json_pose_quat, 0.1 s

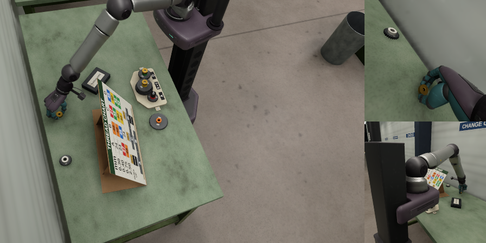R 766 74 16, 0 0 -100, 98 18 0, 21, tips 15 28 124, 24 65 126, 6 64 125, -10 40 64, -21 39 58. Base. Camera 902 836 1335, -41 -28 -87, -78 59 18
{"arm": {"position": [0.766, 0.074, 0.016], "rotation": [0.001, -0.642, -0.767, -0.001], "gripper": 0.021, "thumb": [0.015, 0.028, 0.124], "index": [0.024, 0.065, 0.126], "middle": [0.006, 0.064, 0.125], "ring": [-0.010, 0.040, 0.064], "little": [-0.021, 0.039, 0.058]}, "base": [0.000, 0.000, 0.000]}

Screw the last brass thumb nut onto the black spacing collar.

{"arm": {"position": [0.760, 0.070, 0.034], "rotation": [0.001, -0.632, -0.775, 0.000], "gripper": 0.006, "thumb": [0.017, 0.048, 0.118], "index": [0.022, 0.053, 0.122], "middle": [0.006, 0.053, 0.121], "ring": [-0.010, 0.040, 0.061], "little": [-0.020, 0.039, 0.055]}}
